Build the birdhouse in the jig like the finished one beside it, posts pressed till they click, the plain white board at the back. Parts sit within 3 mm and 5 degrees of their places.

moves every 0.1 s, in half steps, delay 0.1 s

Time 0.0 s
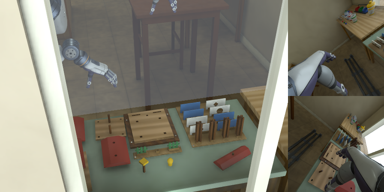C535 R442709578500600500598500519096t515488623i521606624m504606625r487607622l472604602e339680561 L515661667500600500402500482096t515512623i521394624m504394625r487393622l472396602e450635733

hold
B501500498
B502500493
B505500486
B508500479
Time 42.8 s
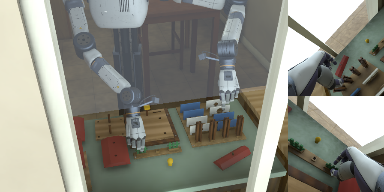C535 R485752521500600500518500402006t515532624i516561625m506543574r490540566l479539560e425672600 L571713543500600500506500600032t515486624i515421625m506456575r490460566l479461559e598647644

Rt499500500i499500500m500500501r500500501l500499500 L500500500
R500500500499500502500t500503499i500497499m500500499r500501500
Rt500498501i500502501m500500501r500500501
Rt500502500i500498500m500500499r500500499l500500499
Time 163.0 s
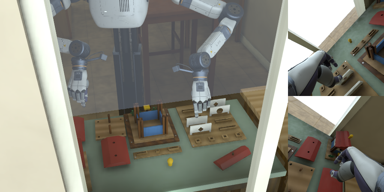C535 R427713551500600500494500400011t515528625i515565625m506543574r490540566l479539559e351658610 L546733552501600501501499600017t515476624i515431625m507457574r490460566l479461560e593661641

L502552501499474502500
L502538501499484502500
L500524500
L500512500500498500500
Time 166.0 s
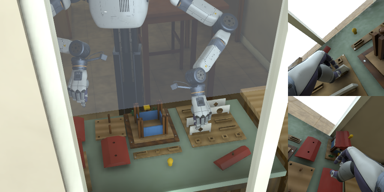C535 R427713551500600500494500400011t515528625i515565625m506543574r490540566l479539559e351658610 L547751552500600500482500598000t518461624i518443624m506457575r490460566l479461560e587672640

L500468500
L498460501
L493458504499512498500
L486460506499524498500
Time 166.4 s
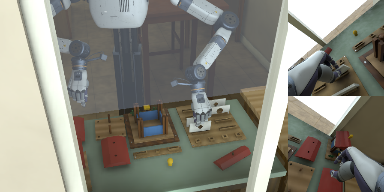C535 R427713551500600500494500400011t515528625i515565625m506543574r490540566l479539559e351658610 L547746552500600500482500598000t518461624i518443624m506457575r490460566l479461560e589670641

L479464509499534496500
L472468511497538497500
L469472514497540497500
L469474516497540497500
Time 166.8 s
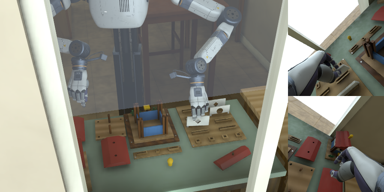C535 R427713551500600500494500400011t515528625i515565625m506543574r490540566l479539559e351658610 L544739554502600499502501600000t518461624i518443624m506457575r490460566l479461560e592664641

L467474514497540495500
L467476516497540495500
L467476516499540498500
L467476516499540498500
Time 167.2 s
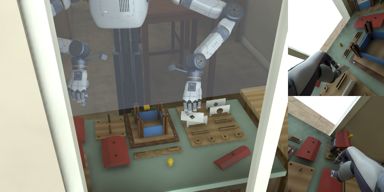C535 R427713551500600500494500400011t515528625i515565625m506543574r490540566l479539559e351658610 L537734556504600495528503596000t518461624i518443624m506457575r490460566l479461560e593660642

L465476515497540497500
L467478516497540495500
L467478516497540495500
L467476516497540497500
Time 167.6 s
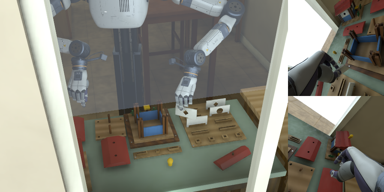C535 R427713551500600500494500400011t515528625i515565625m506543574r490540566l479539559e351658610 L531729559505600492553504585000t518461624i518443624m506457575r490460566l479461560e594657641

L467478516499540498500
L465476515499540498500e500484485
L465478515497540495500
L467476516497540495500
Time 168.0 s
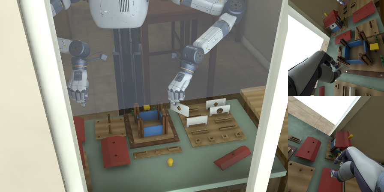C535 R427713551500600500494500400011t515528625i515565625m506543574r490540566l479539559e351658610 L524725562505599489574503567000t518461624i518443624m506457575r490460566l479461560e595654640

L466478518499540498500
L467478516499540498500
L465480515497540497500
L465482515497540495500
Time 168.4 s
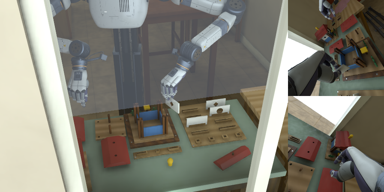C535 R427713551500600500494500400011t515528625i515565625m506543574r490540566l479539559e351658610 L517720565505599486589502545000t518461624i518443624m506457575r490460566l479461560e594653637

L464484517497540495500
L465490515497538497500
L474502511499526498500
L484512506501516498500
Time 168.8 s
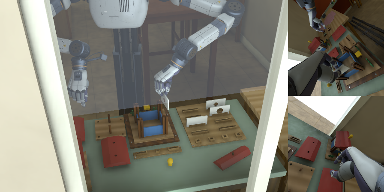C535 R427713551500600500494500400011t515528625i515565625m506543574r490540566l479539559e351658610 L510717568503598483598500520000t518461624i518443624m506457575r490460566l479461560e592655633

L495512505
L499506502500502500500
hold
L500500500
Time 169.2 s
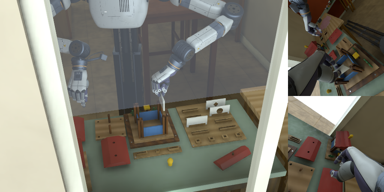C535 R427713551500600500494500400011t515528625i515565625m506543574r490540566l479539559e351658610 L508719569503598483599499512000t518461624i518443624m506457575r490460566l479461560e591656631

hold
L498504499
L498508499499498496500
L500512500499496496500
L500512500
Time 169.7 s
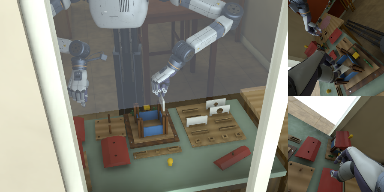C535 R427713551500600500494500400011t515528625i515565625m506543574r490540566l479539559e351658610 L508719569504598482599499513000t518461624i518443624m506457575r490460566l479461560e591657631

L499512502
L499512502
L501510502501500498500
L501508502502500499500
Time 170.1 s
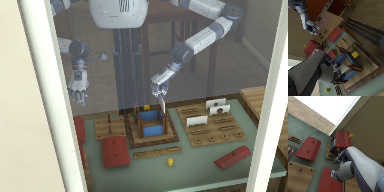C535 R427713551500600500494500400011t515528625i515565625m506543574r490540566l479539559e351658610 L508722569505598482599497514000t518461624i518443624m506457575r490460566l479461560e590657631

L499504502504500501500
L501504498508500502500
L499504496510500503500
L500506494512500501500
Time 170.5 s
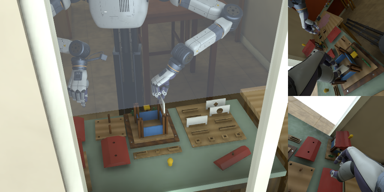C535 R427713551500600500494500400011t515528625i515565625m506543574r490540566l479539559e351658610 L508723570505599485599497514000t518461624i518443624m506457575r490460566l479461560e590658631

L500508494510500501500
L502510494510500501500
L502512494508500502500
L501512496
